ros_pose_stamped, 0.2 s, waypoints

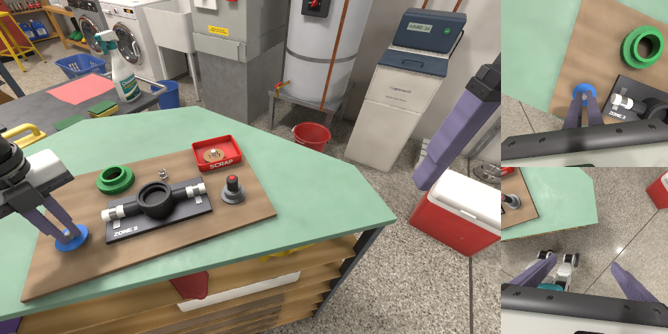R 356 -259 250, 0 0 -100, 0 -100 0, 128. L 360 380 43, 0 0 -100, 81 -58 0, 11. Base. Camera 151 6 456, 71 5 -70, 7 -100 0
right_pose: {position: {x: 0.3563, y: -0.2593, z: 0.2504}, orientation: {x: -1.000, y: 0.001, z: 0.000, w: 0.000}}
right_gripper: {position: 0.1280}
left_pose: {position: {x: 0.3603, y: 0.3801, z: 0.0426}, orientation: {x: -0.889, y: -0.458, z: 0.001, w: 0.001}}
left_gripper: {position: 0.0106}
base: {forward: 0.0000, left: 0.0000, turn_left: 0.000}

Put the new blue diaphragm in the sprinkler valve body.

left_pose: {position: {x: 0.3626, y: 0.3763, z: 0.0616}, orientation: {x: -0.889, y: -0.457, z: 0.000, w: 0.001}}
left_gripper: {position: 0.0000}
base: {forward: -0.0002, left: 0.0000, turn_left: 0.000}
